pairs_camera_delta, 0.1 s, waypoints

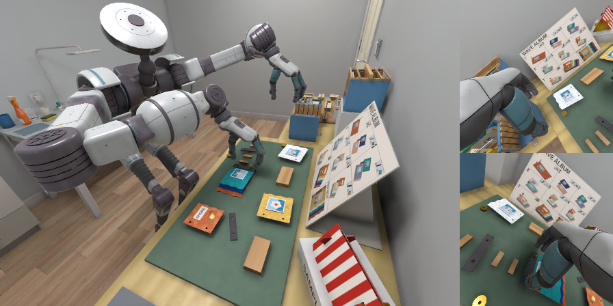R 59 18 788, 5 85 52, 89 19 -41, 77, tips 21 9 153, 30 107 155, 6 107 154. L 233 -239 869, 8 84 53, -82 -25 51, 77, tips 21 -9 153, 30 -106 154, 6 -106 155. Camera 506, -7 -84 -53

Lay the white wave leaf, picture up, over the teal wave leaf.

R: position x=-1 y=-9 z=-6 rotation rx=+0.0 ry=+0.4 rz=+0.4 grip=+1 thumb thumb_x=+0 thumb_y=+0 thumb_z=+0 index index_x=+0 index_y=+0 index_z=+0 middle middle_x=+0 middle_y=+0 middle_z=+0 | L: position x=+0 y=+0 z=+0 grip=-1 thumb thumb_x=+0 thumb_y=+0 thumb_z=+0 index index_x=+0 index_y=+0 index_z=+0 middle middle_x=+0 middle_y=-1 middle_z=+0
